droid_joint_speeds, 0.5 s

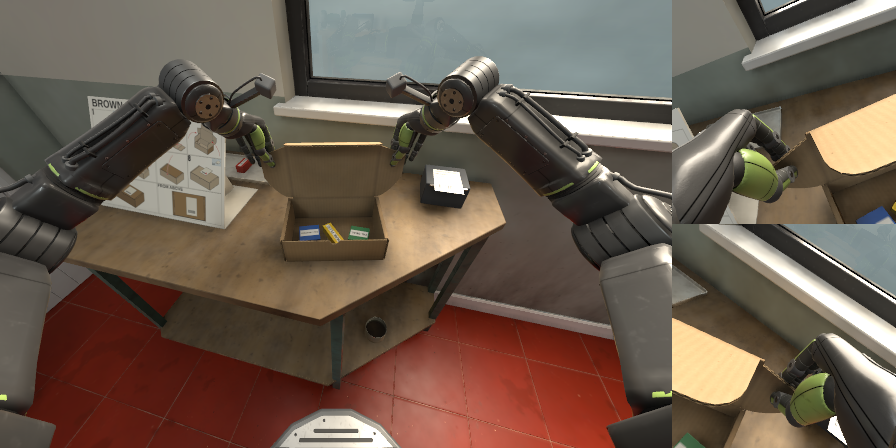R joints 86 34 -61 84 62 -79 50, 623 -136 181, 6 24 -97, 100 -1 6, 0, tips 16 36 123, 21 47 125, 5 48 123, -12 47 122, -27 49 109. L joints 87 38 -64 89 63 -78 56, 613 152 181, 8 -26 -96, -100 -7 -7, 0, tips 17 -38 123, 21 -49 124, 8 -49 124, -12 -48 121, -27 -49 109. Torso joints 267. Base. Head 0 44. Camera 106 0 460, 72 0 -69, 0 -100 0

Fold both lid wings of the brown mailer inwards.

[0.01, 0.00, 0.00, 0.00, 0.00, -0.01, 0.00, 1.00, 0.000, 0.000, 0.000, 0.000, 0.000, 0.000, 0.000, 0.000, 0.000, 0.000, 0.002, 0.001, 0.000, 0.000, 0.000, 0.00, 0.00, 0.00, 0.01, 0.00, 0.00, 0.00, 1.00, 0.000, 0.000, 0.000, 0.000, 0.000, 0.000, 0.001, 0.003, -0.002, -0.001, -0.002, 0.002, 0.000, 0.000, 0.000, 0.000, 0.000, 0.000, 0.000, 0.00, 0.00]
